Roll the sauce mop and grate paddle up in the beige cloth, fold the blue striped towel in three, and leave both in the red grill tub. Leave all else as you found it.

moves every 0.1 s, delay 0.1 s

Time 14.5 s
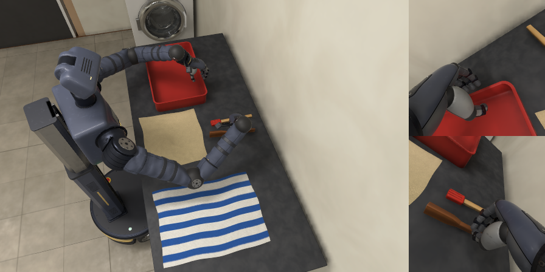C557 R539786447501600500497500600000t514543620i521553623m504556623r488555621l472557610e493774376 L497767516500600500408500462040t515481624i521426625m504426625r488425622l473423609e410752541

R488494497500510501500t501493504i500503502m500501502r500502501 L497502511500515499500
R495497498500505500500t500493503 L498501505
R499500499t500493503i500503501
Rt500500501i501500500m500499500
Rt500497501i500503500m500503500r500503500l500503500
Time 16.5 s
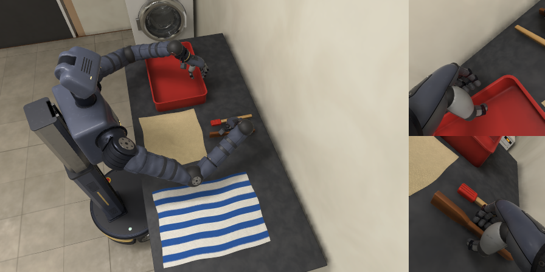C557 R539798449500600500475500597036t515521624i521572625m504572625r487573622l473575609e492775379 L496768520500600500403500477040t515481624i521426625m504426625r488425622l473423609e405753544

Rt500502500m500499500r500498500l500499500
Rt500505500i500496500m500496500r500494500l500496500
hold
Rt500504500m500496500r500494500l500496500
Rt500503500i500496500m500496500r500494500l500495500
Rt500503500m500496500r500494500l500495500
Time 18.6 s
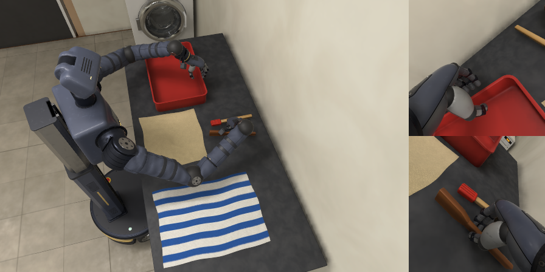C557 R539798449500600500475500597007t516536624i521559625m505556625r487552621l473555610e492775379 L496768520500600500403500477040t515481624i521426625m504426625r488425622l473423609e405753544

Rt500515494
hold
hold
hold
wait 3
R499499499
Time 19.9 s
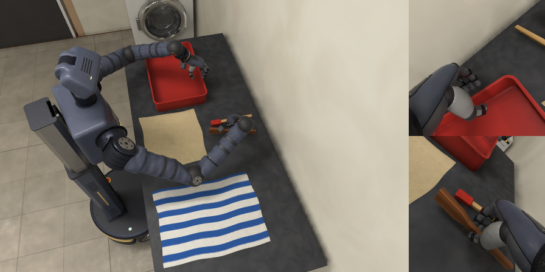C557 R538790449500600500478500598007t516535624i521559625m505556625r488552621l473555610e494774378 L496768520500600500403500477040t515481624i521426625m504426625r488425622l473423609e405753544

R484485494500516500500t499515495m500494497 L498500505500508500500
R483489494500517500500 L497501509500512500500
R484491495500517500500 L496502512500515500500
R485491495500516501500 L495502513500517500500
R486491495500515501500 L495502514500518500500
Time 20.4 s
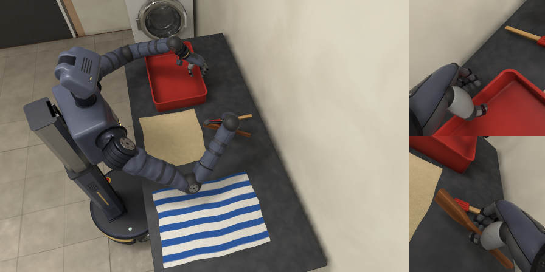C557 R530782446501600500508500600007t516535624i521559625m504555625r488552621l473555610e490778371 L495769524500600500400500497040t515481624i521426625m504426625r488425622l473423609e402753546

R486492495499514500500 L496502513500518500500
R486493495499514500500 L496502513500518500500
R487492495500514500500 L496501513500518500500
R487492495500514500500 L496502513500518500500
R487492495500514500500 L496502513500518500500
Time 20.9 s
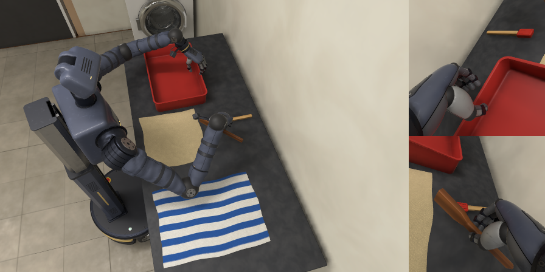C557 R522778443500600500535500594007t516535624i521559625m504555625r488552621l473555610e487780367 L493770531500600500405500530040t515481624i521426625m504426625r488425622l473423609e398752548

R487492495500514500500 L496502513500518500500
R486492495500514500500 L496501513500517500500
R486492495500514501500e503495494 L496501513500517500500
R486491495499515501500e507489490 L496501513500518500500
R486491494499515500500e509486490 L496502513500518500500
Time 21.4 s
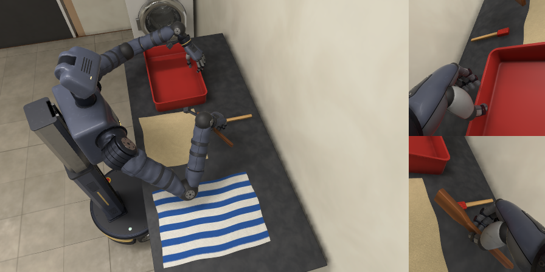C557 R515774441500600500558500581007t516535624i521559625m504555625r488552621l473555610e486781365 L491771539500600500420500560040t515481624i521426625m504426625r488425622l473423609e400751547

R485491494500516500500e508487492 L496502513500517500500
R484490494500517500500e509486496 L496501512500516500500
R483489494500517500500e511485500 L497500508500511500500
R483490494500517500500e512484503 L499501503
R488493495500513500500e508489504 L500500501501501501500
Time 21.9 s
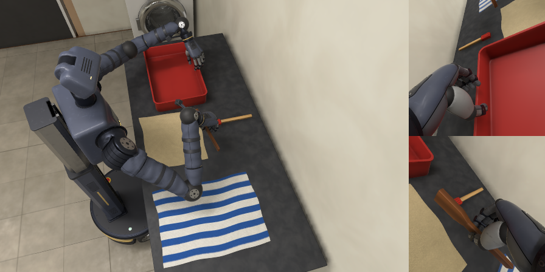C557 R506769438501600500580500560007t516535624i521559625m504555625r488552621l473555610e491773362 L489771544500600499438501579040t515481624i521426625m504426625r488425622l473423609e405747546

R495496498e503495503
Re501498501
L500501500500500500500
hold
hold
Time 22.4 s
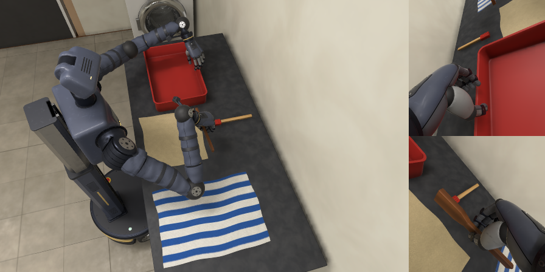C557 R504767437501600500585500553007t516535624i521559625m504555625r488552621l473555610e493770363 L489771544500600500439500579040t515481624i521426625m504426625r488425622l473423609e406747546

B500500495
B500500484
B499500469
R501500498 L501499498 B499500454
R500500497t498515495m500495498 L501499497 B499500442
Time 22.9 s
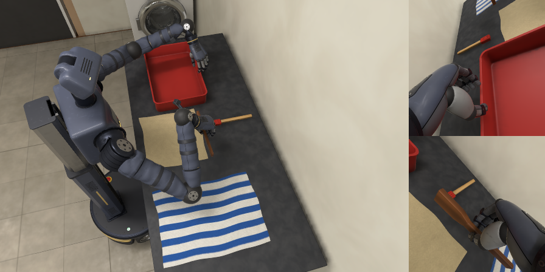C557 R505767430501600500588500548007t516535624i521559625m504555625r488552621l473555610e491770358 L497772538500600500443500582040t515481624i521426625m504426625r488425622l473423609e411747544

B498500434
R500500499 L501500499 B498500429
B498500426
R500500499500501500500 B498500426
B498500430
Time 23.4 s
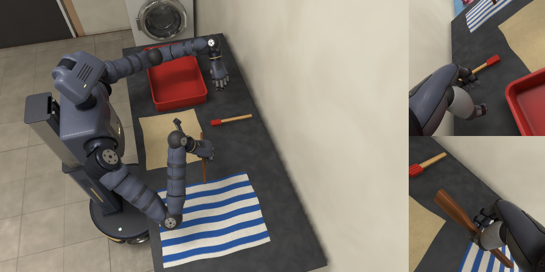C557 R503767397500600500597500524007t515535624i521559625m504555625r488552621l473555610e472770332 L523771503500600500466500594040t515481624i521426625m504426625r488425622l473423609e441747532

R499500500500500500500 B498500437
R499499501 B498500448
B498500460
R500499502 L499500502 B499500474
L499500502 B499500488
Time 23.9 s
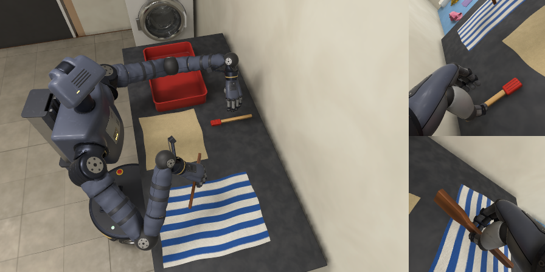C557 R495767372500600500600500503007t515535624i521559625m504555625r488552621l473555610e450770314 L536771473500600500486500599040t515481624i521426625m504426625r488425622l473423609e463747516

R501500502 L499500503
hold
hold
hold
hold
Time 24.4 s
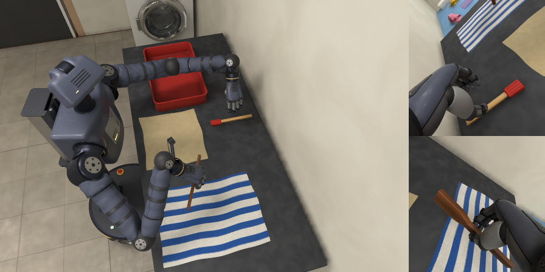C557 R495767371500600500600500502007t515535624i521559625m504555625r488552621l473555610e448770313 L536771472500600500487500599040t515481624i521426625m504426625r488425622l473423609e464747515

L500516498
L499532497500499500500
L499537497
L500533498
L500531499
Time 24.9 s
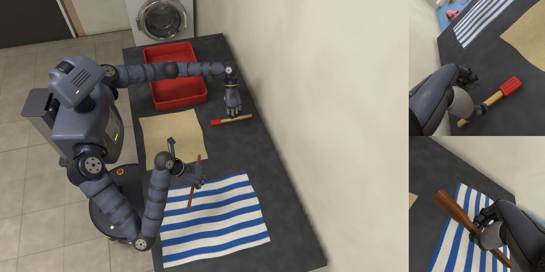C557 R495767372500600500600500502007t515535624i521559625m504555625r488552621l473555610e448770313 L536785471500600500486500599040t515481624i521426625m504426625r488425622l473423609e462754515

L500528499
L500517500
L500506500
hold
hold
hold
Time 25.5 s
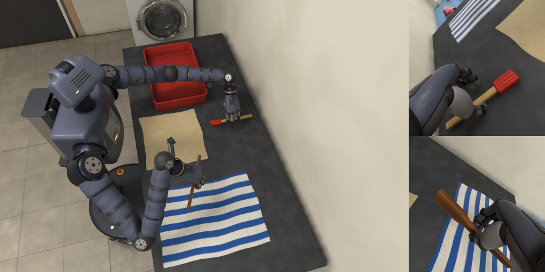C557 R495767371500600500600500502007t515535624i521559625m504555625r488552621l473555610e448770313 L536793471500600500486500599040t515481624i521426625m504426625r488425622l473423609e461757514

L500507500
L500513500500499499500
L499515500
L500512501
L500507500
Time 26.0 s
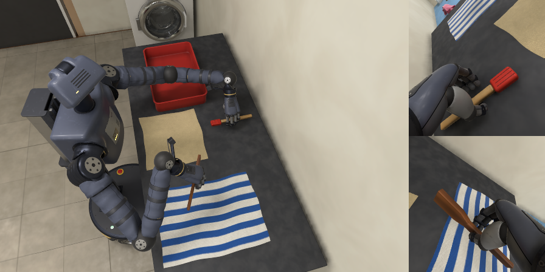C557 R495767371500600500600500502007t515535624i521559625m504555625r488552621l473555610e448770313 L536798471500600500485500599040t515481624i521426625m504426625r488425622l473423609e460759514

hold
hold
hold
Lt500496500i500505500m500504500r500504500l500503500
Lt500495500m500505500r500505500l500504500
Lt500495500i500505500m500505500r500505500l500504500
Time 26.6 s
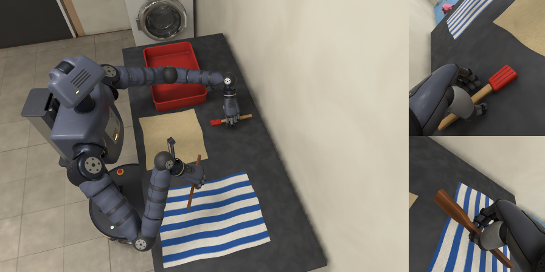C557 R495767371500600500600500502007t515535624i521559625m504555625r488552621l473555610e448770313 L536799470501600500485500599036t515479624i521428626m504428625r488427622l473425609e460760514

Lt500496500i500506500m500505500r500505500l500504500
Lt500496500i500505500m500505500r500505500l500504500
Lt500496500i500506500m500505500r500505500l500505500
Lt500496500i500506500m500505500r500505500l500505500
Lt500495500i500506500m500505500r500505500l500505500
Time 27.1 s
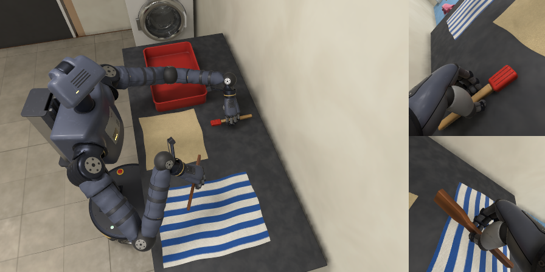C557 R495767371500600500600500502007t515535624i521559625m504555625r488552621l473555610e448770313 L536799470501600500485500599021t515473624i521437626m504436625r488435622l473432609e460760514

Lt500495500i500506500m500505500r500505500l500505500
Lt499500500i500501500m500505500r500505500l500505500
Li500501499m500505500r500505500l500505500
Lt500497499i500503499m499500500r500506500l500506500
Lt501489497i500507498m500500499r500505500l500507500
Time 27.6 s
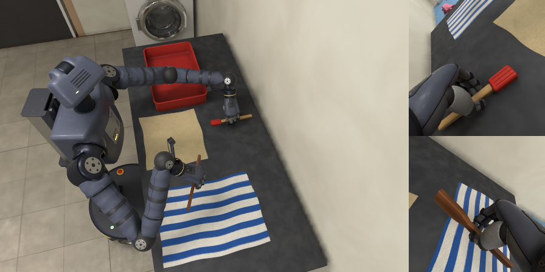C557 R495767371500600500600500502007t515535624i521559625m504555625r488552621l473555610e448770313 L536799470501600500485500599016t515472625i521441626m504442626r488444622l472441609e460760514

Lt501483496i500509498m500502499
Lt502479494i499511497m501504498r500504498
hold
Li499511496r501505498
L501500500t501481494r501504498
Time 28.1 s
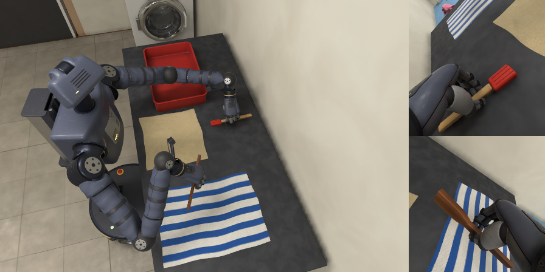C557 R495767371500600500600500502007t515535624i521559625m504555625r488552621l473555610e448770313 L536799471501600500485500599013t516470625i521441626m504442625r487445622l472446609e460760514

hold
hold
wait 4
L500498500
Re500497497 L500489500
R500500501 L500478501
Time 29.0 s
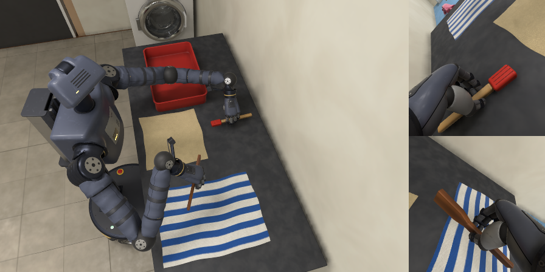C557 R495767372500600500600500502007t515535624i521559625m504555625r488552621l473555610e448770313 L536799471500600500485500599013t516470625i521441626m505443625r487445622l472446609e460760514

R500500505e503493497 L499468501500497500500
R500500510500499500500e506492500 L497462500500493500500
R501500515e510491503 L494458501500489500500
R502501521500499500500e513490506 L492457502500486501500e494486517
R503501523500498500500e515488508 L491467502499484501500
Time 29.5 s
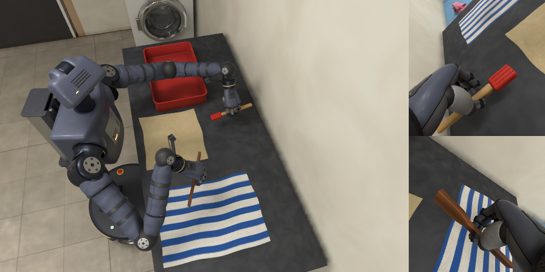C557 R495768377500600499600500503007t515535624i521559625m504555625r488552621l473555610e450767313 L534780471501600500473500596013t516470625i521441626m505443625r487445622l472446609e460755518

R503501523e515488509 L491478501499483500500
R502501522501499500500e514488508 L490487500500482500500
R502501522501498500500e513487508 L491490501500482500500
R502501521e513487509 L491494501500482500500
R502501521500499500500e513486510 L490496501500482500500
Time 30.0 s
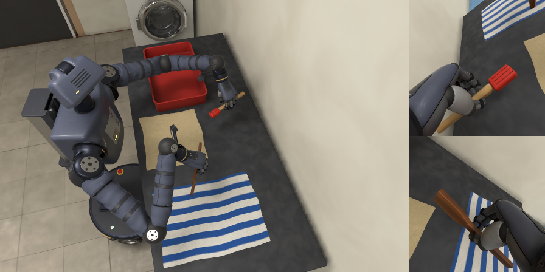C557 R497769390500600500600500507007t515535624i521559625m504555625r488552621l473555610e460759318 L529770472500600500441500580013t516470625i521441626m505443625r487445622l472446609e453752528

R502501522500498500500e513486510 L490497501499483501500
R502501522e513486511 L491497501499483500500
R501501521500499500500t500515495r500499500e512487510 L491497501500482500500
R502501521500499500500e512486512 L490497501500482501500
R502501521500498500500e511490514 L490497501500482501500
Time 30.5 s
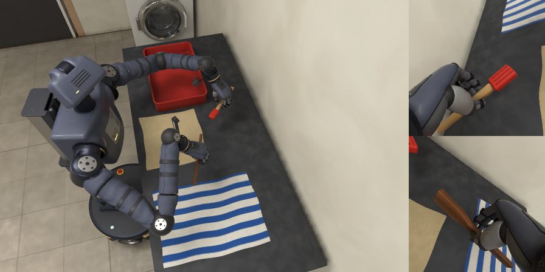C557 R498769400500600500600500509007t516535624i521558625m504555625r488553621l473555610e465753323 L524768472500600499420500559013t516470625i521441626m505443625r487445622l472446609e449753532

R502501521e510492513 L491497501500482500500
R502501522501498500500r500497499e510488514 L491496501500482500500
R502501522e509492516 L491497501500483500500
R502501523500499500500e509497520 L490497500500483500500t499481494r501503499
R503501526500498499500e509499524 L491497500500483501500
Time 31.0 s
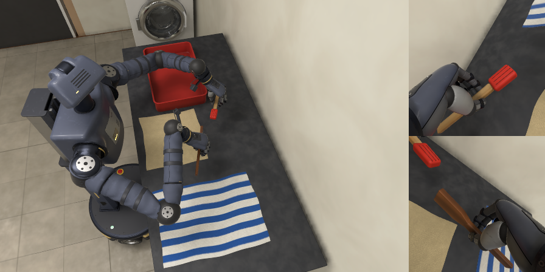C557 R500770412500600500599500512007t516535624i521559625m504555625r487552621l473555610e471747331 L520767473500600499405501530013t516470625i521441626m505443625r487445622l472446609e447753534

R503502534500497499500e510500530 L493498501500486501500
R504503538500497500500e510498534 L495497501501490500500
R503501526e506499523 L497498501501494500500
R501500509
hold
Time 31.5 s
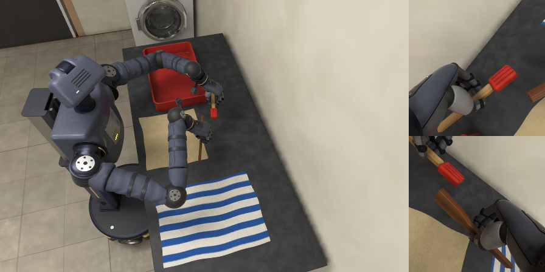C557 R501771427500600499599500516007t516535624i521559625m504555625r487552621l473555610e476747346 L517766474500600500401500510013t516470625i521441626m505442625r488445622l472446609e447752534

hold
hold
B499500501
L500500500 B491500508
B477500522
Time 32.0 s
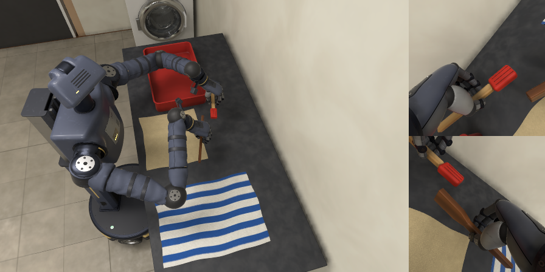C557 R501772427500600500599500516007t516535624i521559625m504555625r487552621l473555610e476747346 L516766474499600500401500510013t516470625i521441626m505442625r488445622l472446609e447752534

R496498501 L496498501 B461499537
B451498546
L491496502 B448498549
B452498545
L503501498500500500500 B463499535
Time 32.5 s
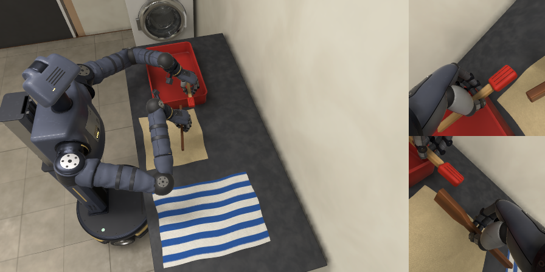C557 R474771444501600499595500530007t516535624i521559625m504555625r487552621l473555610e465747358 L482766492500600500400500495013t516470625i521441626m505442625r488445622l472446609e411752540

B478499520
L506502499
R504501499 L504501499
hold
Rt499514495r501497499
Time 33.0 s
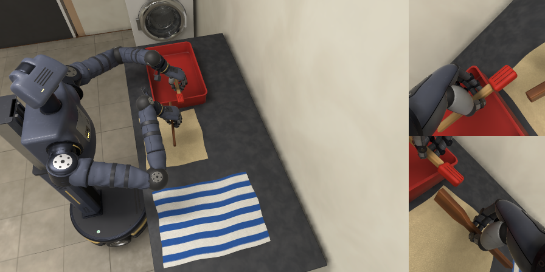C557 R467771448500600499594500535007t516535624i521559625m504555625r487552621l473555610e458747363 L472766496500600500400500490013t516470625i521441626m505442625r488445622l472446609e392752542

R497499500
hold
hold
hold
hold
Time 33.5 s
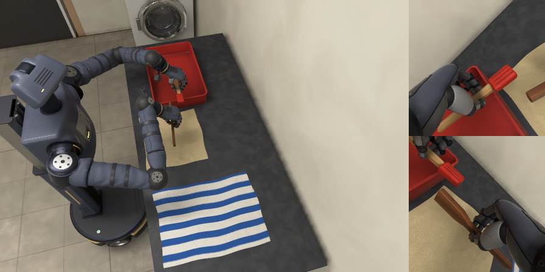C557 R466771448500600500594500535007t516535624i521558625m504555625r488552621l473555610e458747363 L472766496500600500400500490013t516470625i521441626m505442625r488445622l472446609e392752542

hold
R494518498500495500500
R489537496500491500500
R488543495501491500500
R491539497501493500500
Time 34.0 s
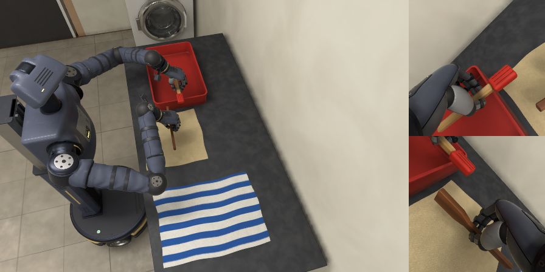C557 R463781447500600499590500543007t516535624i521558625m504555625r488552621l473555610e457752360 L472766496500600500400500490013t516470625i521441626m505442625r488445622l472446609e392752542

R494533499500496500500
R498526500e496510494 Lt500481494m499502499r500504498
R500518500
R500512499
hold
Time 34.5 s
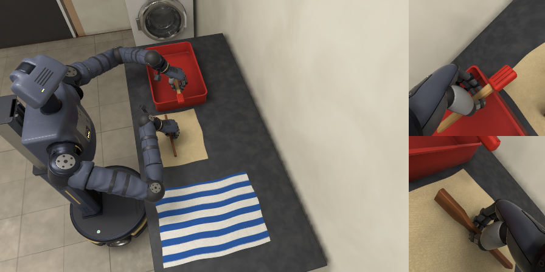C557 R462796446500600500588500547007t516535624i521558625m504555625r488552621l473555610e454759355 L472766496500600500400500490013t516470625i521441626m503442625r488445622l472446609e392752542

hold
R500500500
hold
Rt499511497i500494498m500496498r500498499
Rt500504499i500498499m500499499r500499500
R501499500t500499500i500501500m500501500r500501500l500501500
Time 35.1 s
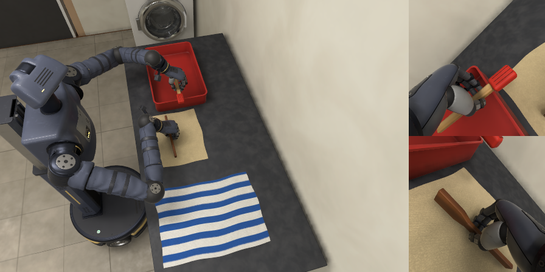C557 R462797446500600500588500547008t516534624i521558625m504555625r488552621l473555610e453760355 L472766496500600500400500490013t516470625i521441626m503442625r487445622l472446609e392752542

Rt500498500i500502500m500502500r500503500l500503500
R502499501t500497500i500503500m500503500r500504500l500504500
R503499501t500496500i500504500m500505500r500505500l500505500
R504498501t500489499i500512500m500514500r500514500l500513500
R507498502t499484499i500517500m500519500r500517500l500521500
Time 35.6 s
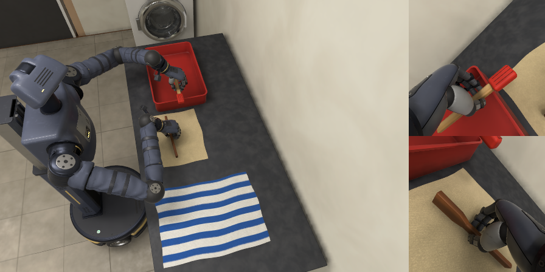C557 R463797447500600500588500547017t516529625i521563625m504560625r488557621l473560610e454760355 L472766496500600500400500490013t516470625i521441626m503442625r487445622l472446609e392752542

R510499503t499487500i500513500l500517500
R513499503t499493500m500508500r500511500l500511499
R515496503r500508500
R515485503 L500500499
R516476500500499500500 L501500495
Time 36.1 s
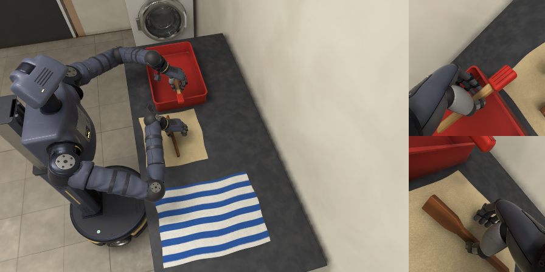C557 R469795448500600500588500547048t515515624i521578625m504578625r488578622l473581609e454759356 L472766496500600500400500490013t516470625i521441626m503442625r487445622l472446609e392752542

R522478489500495500500 L503503480
R529485476500491500500e501485468 L505505464
R532493467501488500500e497487460 L507506452
R533496464501487500500 L508507449500499500500
R533498464500487500500 L508508449
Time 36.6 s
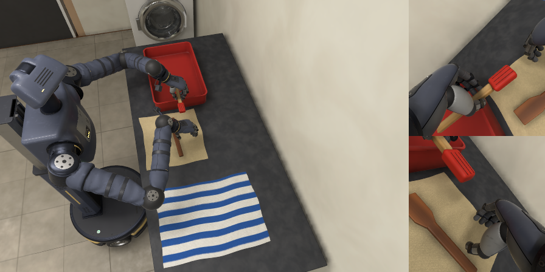C557 R483787438500600500580500559048t515515624i521578625m504578625r488579622l473581609e455752346 L474769480500600500401500490013t516470625i521441626m503442625r487445622l472446609e400754535

R532498466500487500500 L508508451500499500500
R532498466500488500500 L507507451
R533498465500488500500 L507507450
R533498465500487500500 L508508449
R530498467501488500500 L507507453500499499500e521499466
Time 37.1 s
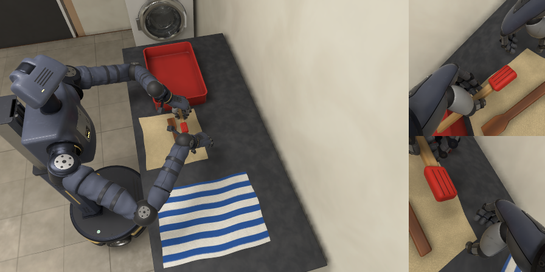C557 R500786419500600500564500577048t515515624i521578625m504578625r488579622l473581609e450748330 L478773453500600500401500489013t516470625i521441626m503442625r487445622l472446609e416758517

R518498480501492499500 L504504471
R506499493
L499500501500500500500
hold
hold
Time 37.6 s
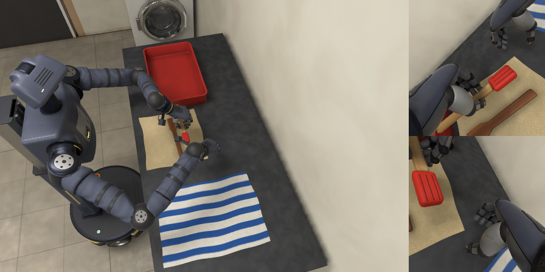C557 R507785412500600501557499582048t515515624i521578625m504578625r488579622l473581609e449747326 L479775443500600500401500488013t516470625i521441626m503442625r487445622l472446609e421757507

hold
R500501499 L500499499
hold
R499500500
L500500499
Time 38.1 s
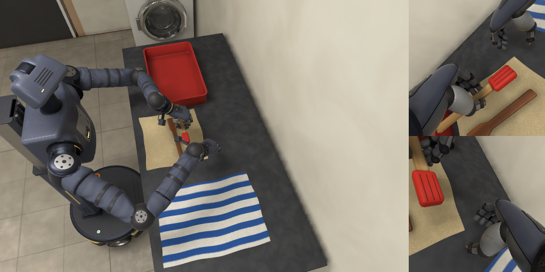C557 R507785412500600500557499582048t515515624i521578625m504578625r488579622l473581609e449747326 L480774443500600500401500488013t516470625i521441626m503442625r487445622l472446609e421757507

L500500499
Lt499481494
R500500500499497500500 L500508500
R499500501500492500500 L501523499500499500500
R499499501500488501500 L501534499
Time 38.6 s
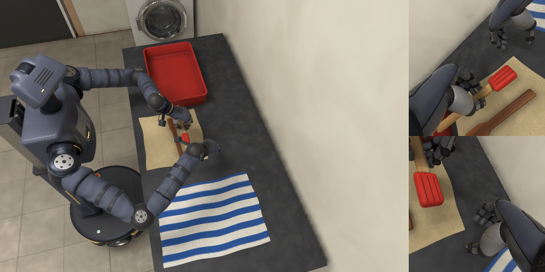C557 R507785411500600500554500584048t515515624i521578625m504578625r488579622l473581609e449747326 L480777443500600500401500488013t515470625i521441626m503442625r487445622l472446609e421758507

R499500501500487501500 L501537499500499500500
R499499501500487500500 L501535499500498500500
R499500500500487500500 L501531499
R500499500500487500500 L500524498
R500500501500487500500 L500517500
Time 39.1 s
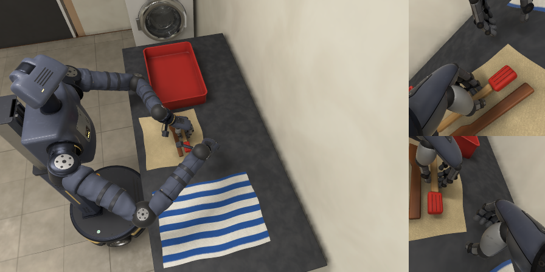C557 R506785412500600500532500595048t515515624i521578625m504578625r488579622l473581609e450748329 L480795442500600500401500485013t515470625i521441626m503442625r487445622l472446609e417767506

R500500501500490500500 L500510500
hold
hold
hold
hold
hold
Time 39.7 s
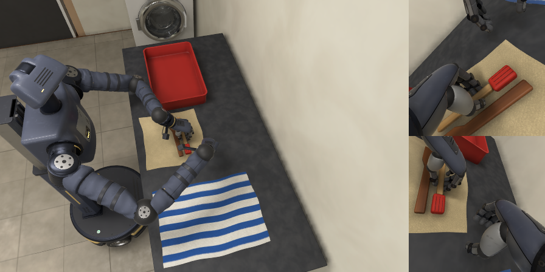C557 R506785412500600500521500598048t515515624i521578625m504578625r488579622l473581609e451748331 L480799442500600500401500485013t515470625i521441626m503442625r487445622l472446609e415769506

R500499500 L500500501
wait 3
Lt499490497i500506498m500501499r500502499
Lt500501500i500501500m500501500r500501500
Lt500502500i500499500m500499500r500499500l500498500
Lt500502500i500497500m500497500r500497500l500497500
Lt500503500i500496500m500495500r500495500l500495500
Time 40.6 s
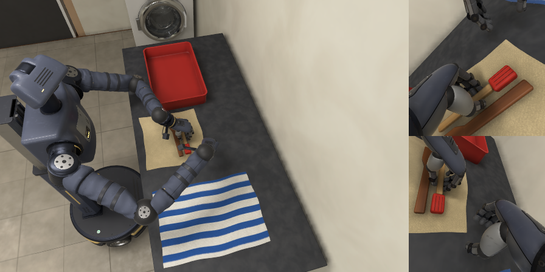C557 R506785412500600500521500598048t515515624i521578625m504578625r488579622l473581609e451748331 L480799442500600500401500485016t515472625i521441626m503442625r487445622l472446609e415769506

Lt500506499i500490499m500491500r500488500l500491500
Li500489499m500490500l500488500
Lt500503500i500492500r500490500
Li500497500r500494500l500491500
Ll500494500
